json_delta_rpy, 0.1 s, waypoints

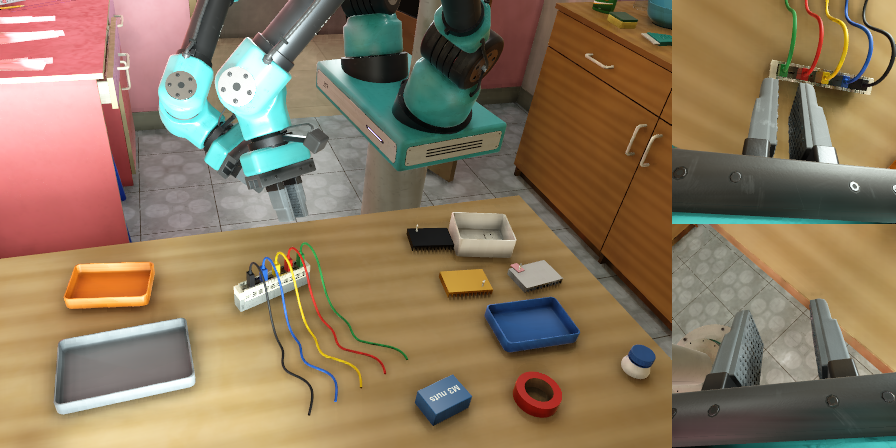R 483 312 72, -60 64 -48, 73 68 0, 40. L 503 496 122, -11 55 -83, 98 20 1, 13. Camera 762 1158 639, -36 -71 -60, -91 41 6

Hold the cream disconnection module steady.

{"right": {"position": {"x": 0.0, "y": 0.7, "z": 0.2}, "rotation": {"roll": 0.7, "pitch": 0.4, "yaw": -0.6}}, "left": {"position": {"x": -0.1, "y": 1.0, "z": 0.3}, "rotation": {"roll": 0.0, "pitch": 0.0, "yaw": -0.3}}}
